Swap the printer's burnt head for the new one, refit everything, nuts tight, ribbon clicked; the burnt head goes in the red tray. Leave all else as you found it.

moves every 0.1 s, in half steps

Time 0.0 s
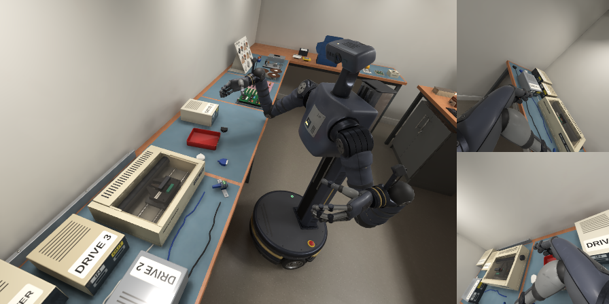C540 R517621512476528407405514529096t515488623i521606624m504606625r487607622l472604602e589674571 L584624352416522550549491587096t515512623i521394624m504394625r487393622l472396602e664683378

hold
R500496500 L500498500
R500490500e500490500 L500490500e500490500
R500482500e502480499 L500480500e499480502
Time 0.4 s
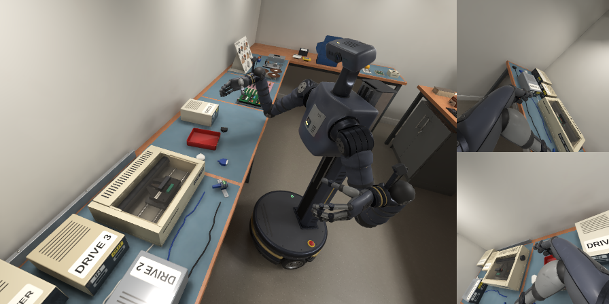C540 R517620512476528407405514529096t515488623i521606624m504606625r487607622l472604602e589673571 L584623352416522550549491587096t515512623i521394624m504394625r487393622l472396602e664682377

R500472500e502472499 L500472500e499470502
R500464500e500464500 L500464500e500464500
R500456500e498456501 L500456500e501458496
R500448500e493452504 L500448500e501452490
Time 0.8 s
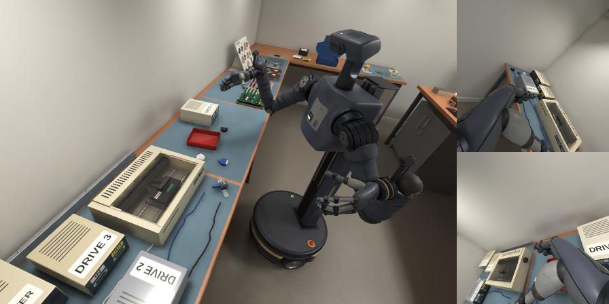C540 R517612512476528407405514529096t515488623i521606624m504606625r487607622l472604602e589665571 L584615352416522550549491587096t515512623i521394624m504394625r487393622l472396602e664674377

R502450501e493452502 L500450500e500454492
R500458500e498458499 L500458500e501458498
R500460500e500460500 L502460501e499460502
R500460500e500460500 L500460500e499460502
